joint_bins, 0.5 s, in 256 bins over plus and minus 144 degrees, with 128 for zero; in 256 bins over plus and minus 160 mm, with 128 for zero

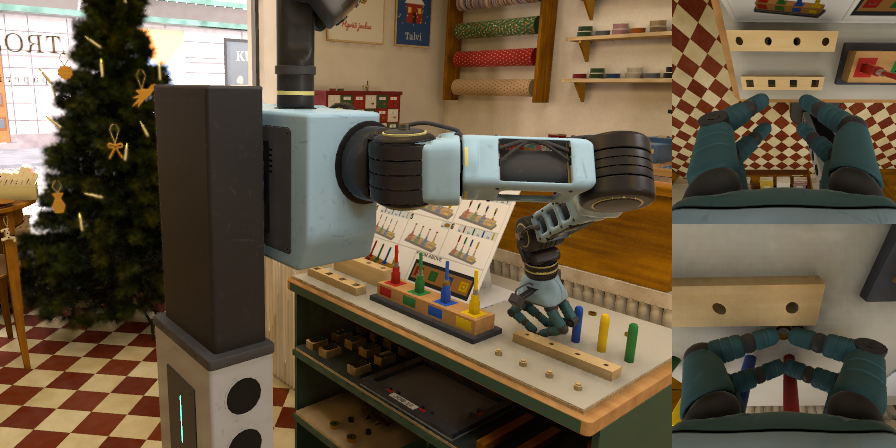R joints 95 47 -122 104 -107 56 154, 495 -210 16, 22 0 -98, 0 100 0, 7, tips 19 -12 108, 19 11 108, -19 6 108, -19 -7 107. L joints 117 77 -110 128 -82 91 -40, 371 281 195, 0 -1 -100, 0 -100 1, 30, tips 18 23 131, 19 -23 131, -19 -23 131, -19 23 131. Torso joints 687. Base. Camera -482 -802 481, 60 77 -23, 79 -61 1

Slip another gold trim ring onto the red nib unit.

136 132 133 133 135 137 125 9 128 128 128 128 129 129 128 129 129 128 128 129 128 128 128 128 128 128 128 69 128 128 128 128 128 128 128 128 128 128 128 128 129 128 128 128
